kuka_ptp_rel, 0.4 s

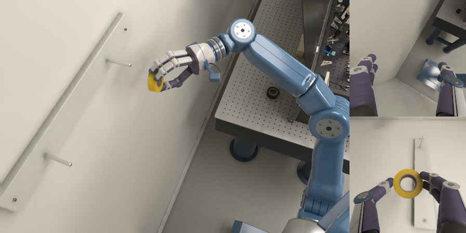R joints 169 24 57 54 -68 -73, 607 -252 709, 61 79 -6, -3 10 100, 54, tips 0 -37 146, 12 32 146, -12 37 147. L joints 172 20 75 15 -81 20, 549 244 478, 28 -54 -80, -89 -45 -1, 126, tips 0 75 145, 12 -74 147, -12 -74 147. Torso joints 741. Camera 351 102 1304, 27 -40 -88, -91 -39 -10

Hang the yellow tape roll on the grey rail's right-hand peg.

R: PTP_REL {A1 -0.08, A2 -4.09, A3 -1.91, A4 6.01, A5 8.86, A6 7.39}
R: GRIP(38.9)
R: SET_index({index_x 0.0, index_y -1.4, index_z 0.0})
L: PTP_REL {A1 0.04, A2 -0.07, A3 0.05, A4 0.04, A5 0.02, A6 0.02}
